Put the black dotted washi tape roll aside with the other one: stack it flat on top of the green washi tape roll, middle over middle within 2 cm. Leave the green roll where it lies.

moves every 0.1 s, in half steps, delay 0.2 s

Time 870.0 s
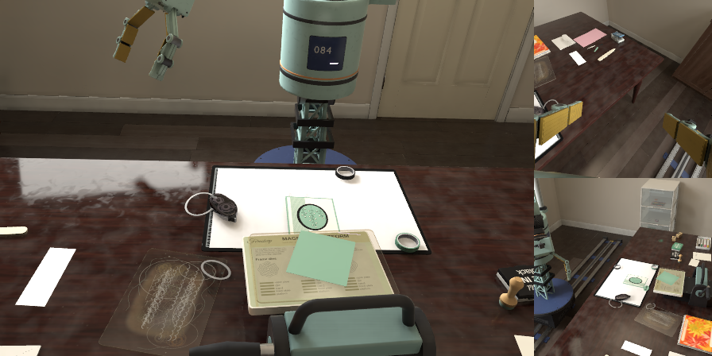C535 R421609522461582459435508576176e477427583

hold
B500502500
B500507500
B500514500
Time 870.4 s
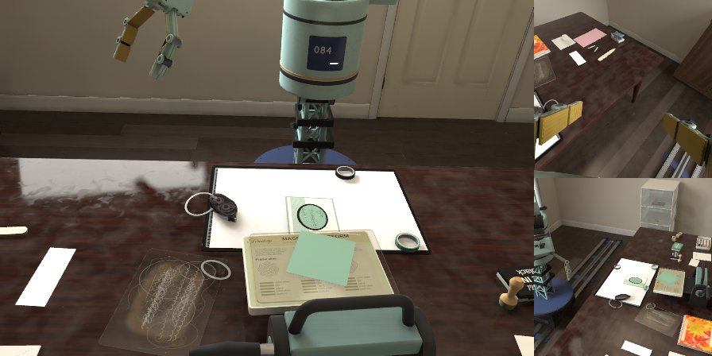C535 R421609522462582459435508576176e477427583

B500522500
B500530500
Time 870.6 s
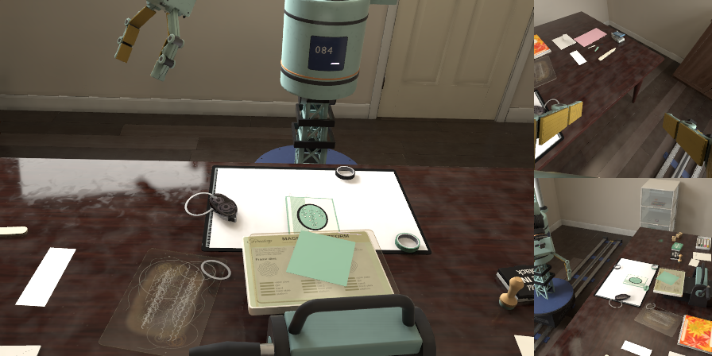C535 R422609522462583459435508576176e478427583

B500537501
B500543501
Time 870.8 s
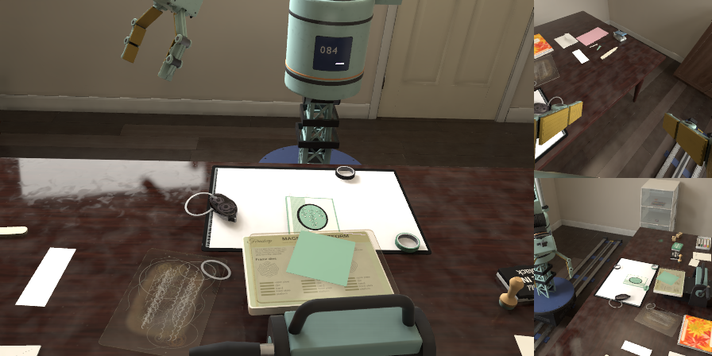C535 R427609522462583458435508575176e482427583

B500548500
B500553500
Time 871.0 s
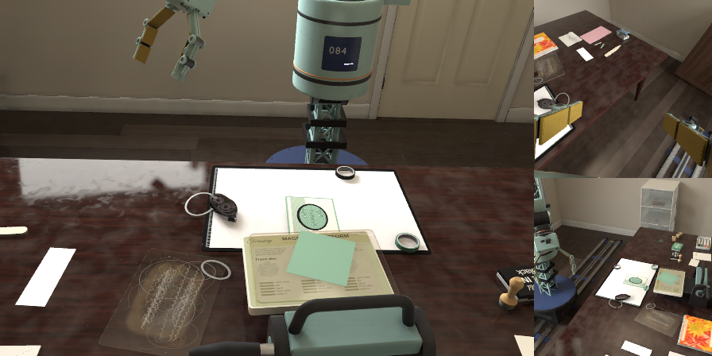C535 R436609522462583458435508575176e490427583

B500557501
B500562501
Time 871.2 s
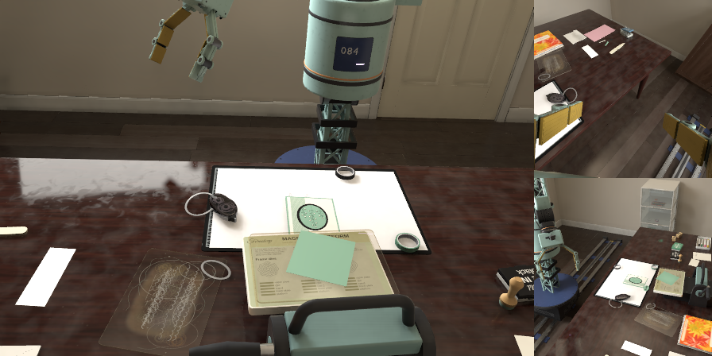C535 R446609522462583459435508576176e500427583

B500565501
B500568500
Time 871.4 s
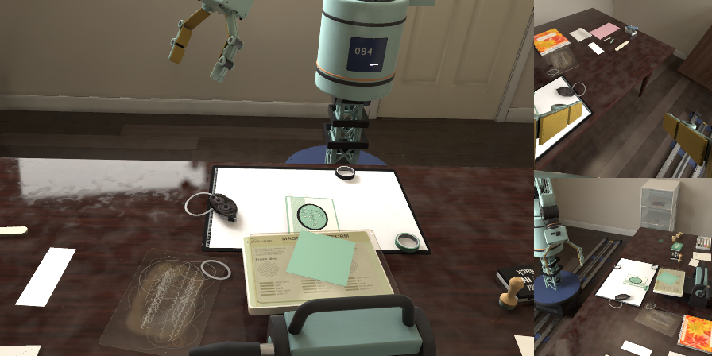C535 R462609522462583458435508575176e518427584

B501569500
B501570500
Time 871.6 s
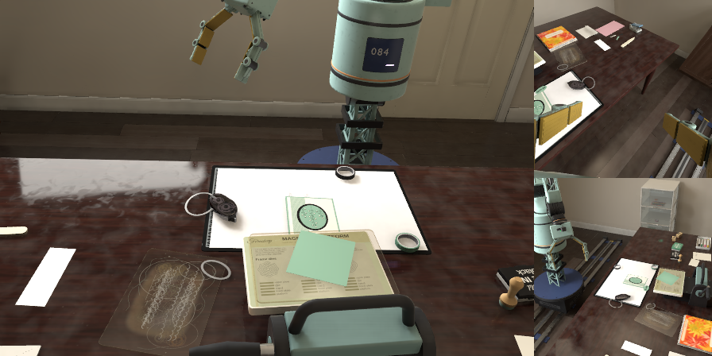C535 R473609523462582458435508575176e525427584

B500570501
B500570501
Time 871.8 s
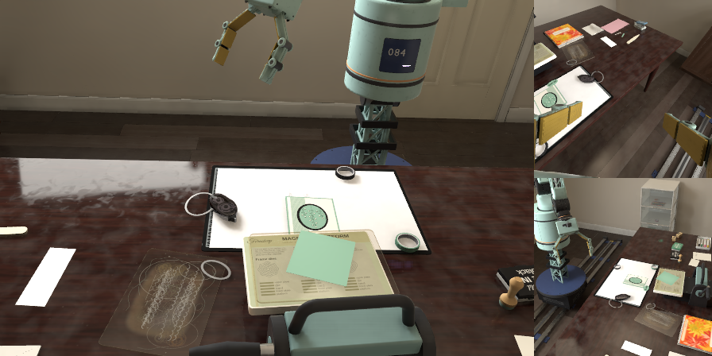C535 R488609523462582458435508575176e540427584

B500569501
B500566501
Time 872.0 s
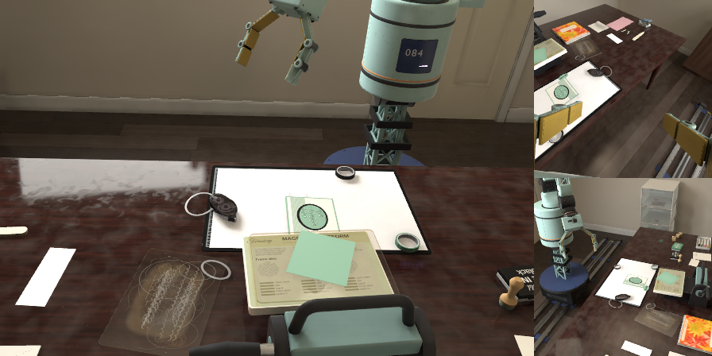C535 R502609524462582458435508575176e555427585

B501563501
B501559500
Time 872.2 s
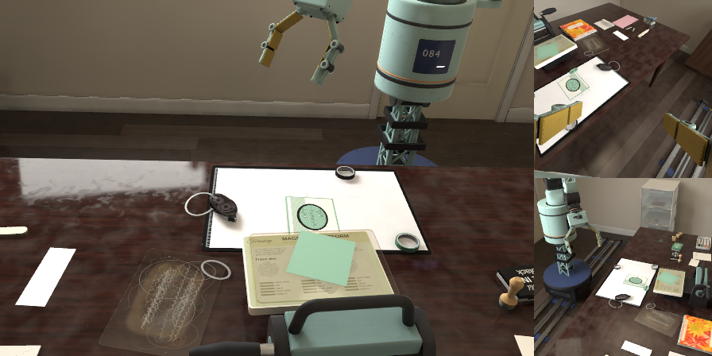C535 R517609524462582458435507575176e570427585

B500555500
B500549500
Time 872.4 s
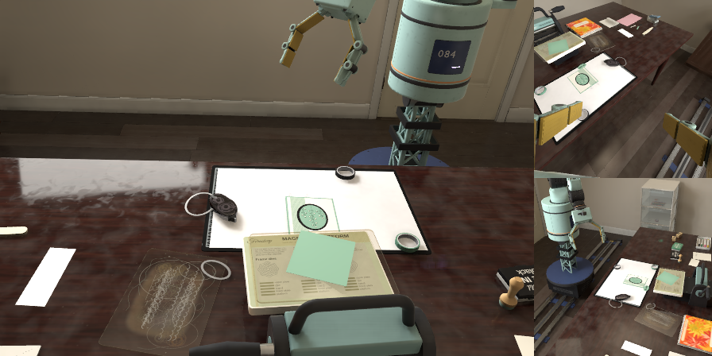C535 R533609524462582458434507575176e589427585

B500544501
B500538501
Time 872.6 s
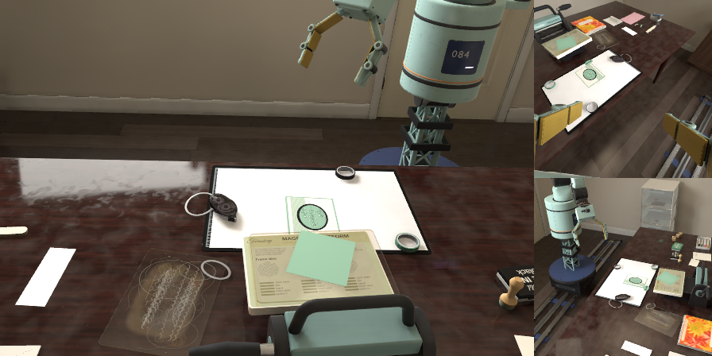C535 R542609525461582458435507575176e595427586

B501531500
B501523500
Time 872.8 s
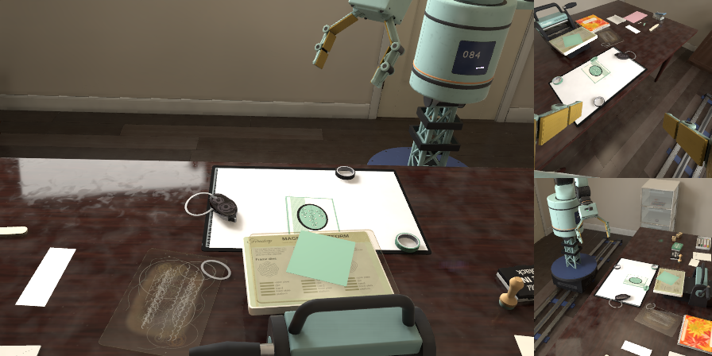C535 R553609525461582458434507575176e609427586

B500516500
B500509500
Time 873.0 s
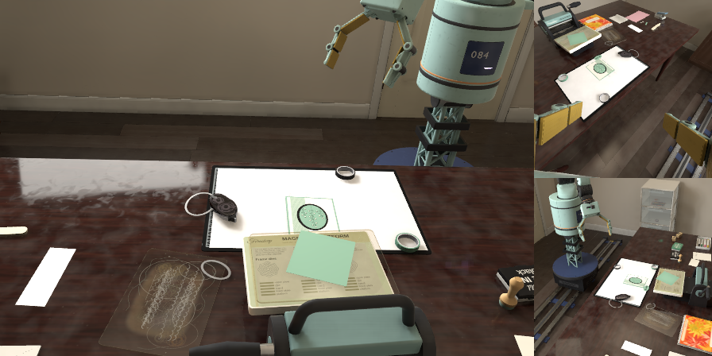C535 R557609524461582458434507575176e612427586

hold
hold
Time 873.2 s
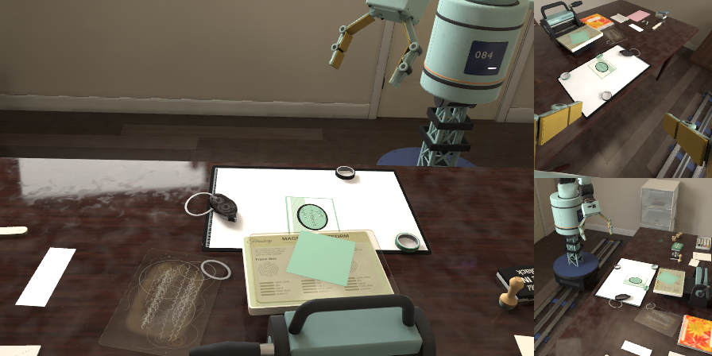C535 R560609525461582458434507575176e615427586

hold
hold
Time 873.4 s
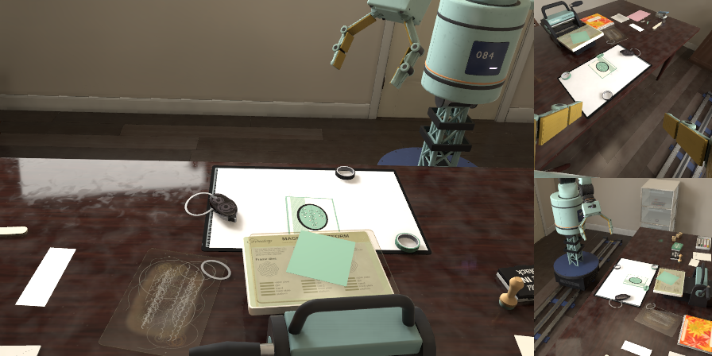C535 R560609525462582458434507575176e616427586

R496504489499494502484
R493508477499486502468
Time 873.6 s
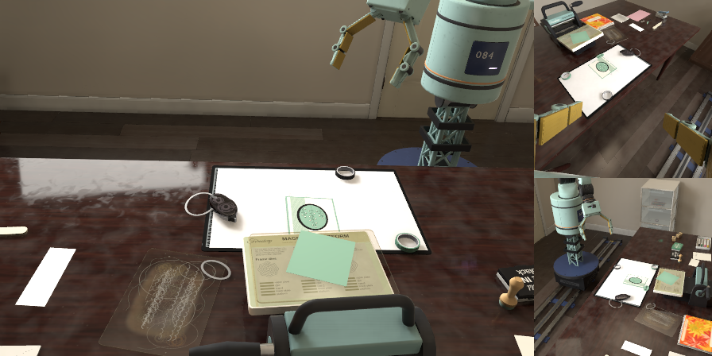C535 R560609525462582458434508575176e616427586

R491514470500478503500
R490516467499472504460
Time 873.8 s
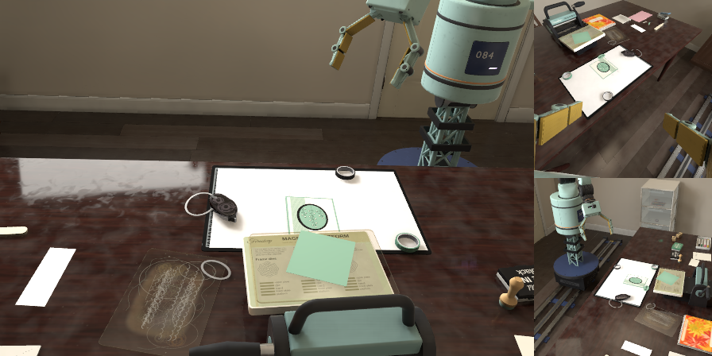C535 R559610523462582457432507573176e615427586

R490520464496466505465
R490522464496464505463
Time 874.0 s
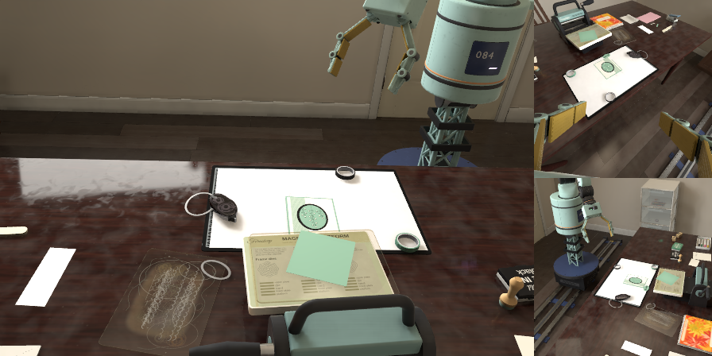C535 R558612519466582453424505565149e612430585

R490522467496462505500
R492524468496462505476
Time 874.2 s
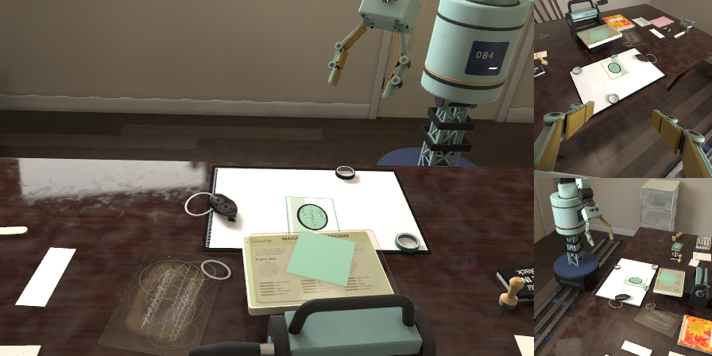C535 R557613516469581450418505557127e610432585

R492528468496460505500
R492532468496462505477
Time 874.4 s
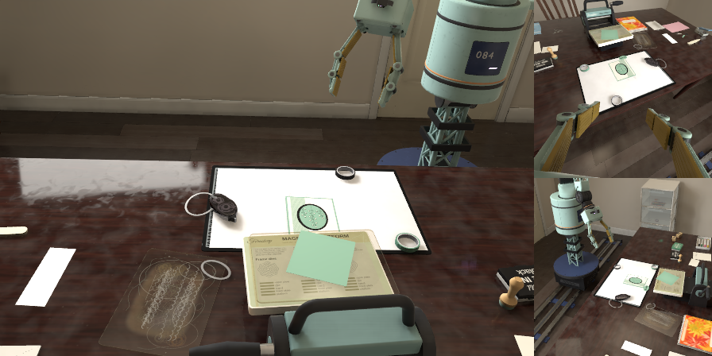C535 R556616512475580446411503546109e606435584

R490542461496466502500
R486550453496472502500
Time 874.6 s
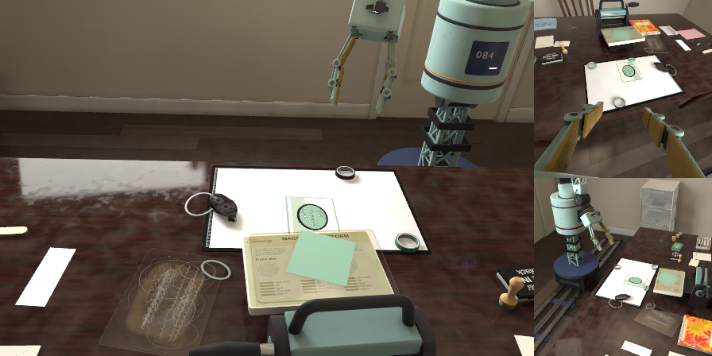C535 R555619509481580442405501533093e601439584

R485564451497484500500
R487566452497494500500
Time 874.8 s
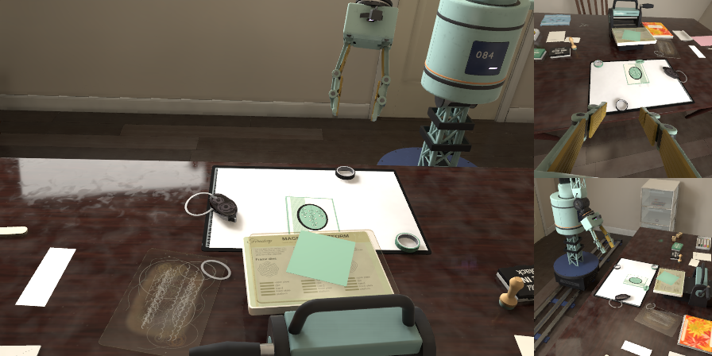C535 R554623505487579440402500522080e596444583

R489562459
R492552471
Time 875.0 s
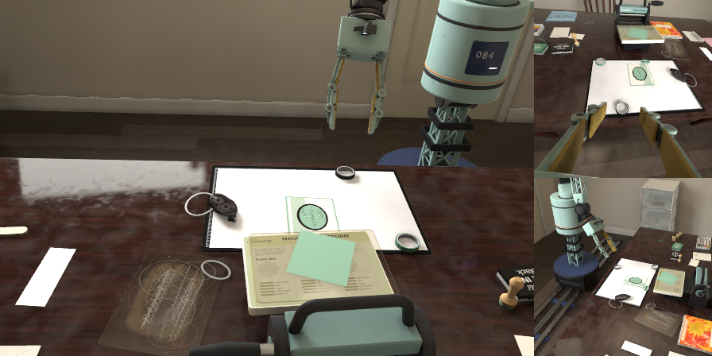C535 R553630500490579439401500517080e592451579

R495538484
R497526490
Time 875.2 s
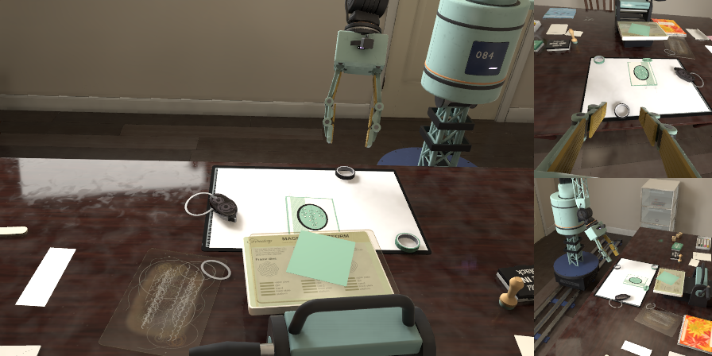C535 R552637496491579439401501516080e590458575

hold
R501502498
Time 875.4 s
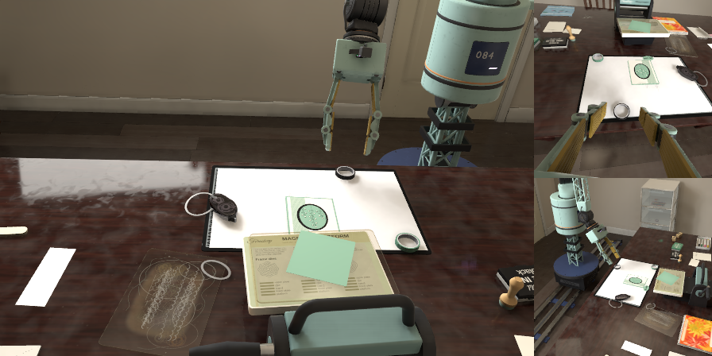C535 R551641494490578439401500516080e588463572

hold
hold
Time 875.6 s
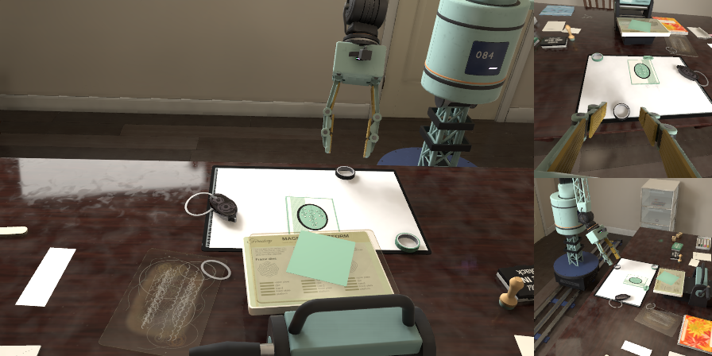C535 R551641494490578439401500517080e588463572

R498514486
R498526473
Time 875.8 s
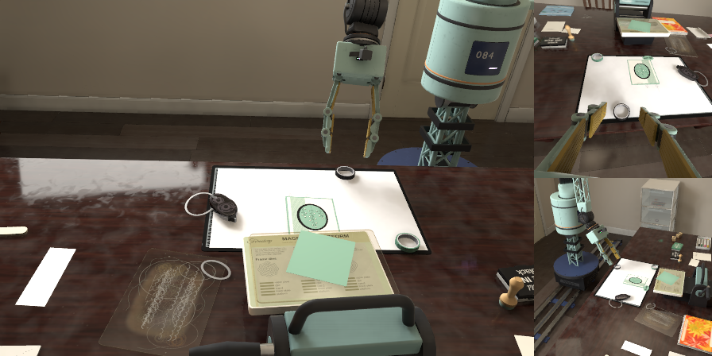C535 R551641494490578439401500517080e588463572

R499536469
R497530478499500502482
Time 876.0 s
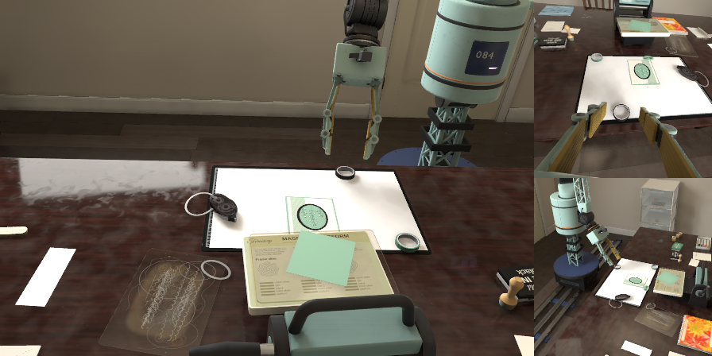C535 R551643492490578439401500517080e588464571

R497524488
R498518493
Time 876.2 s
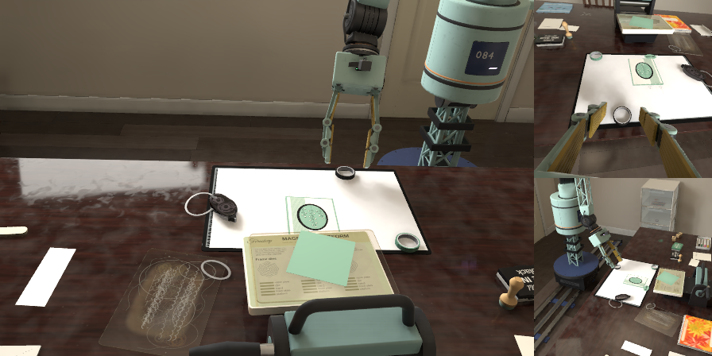C535 R551646489490578439401500516080e587468568

R500506497
hold
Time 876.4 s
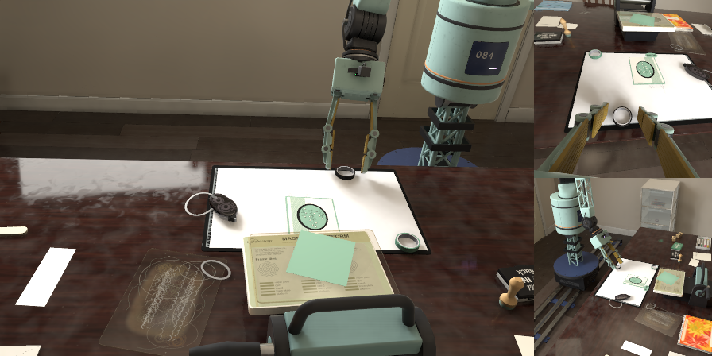C535 R551649488490578439401500516062e586471566

hold
R499500502500500500484
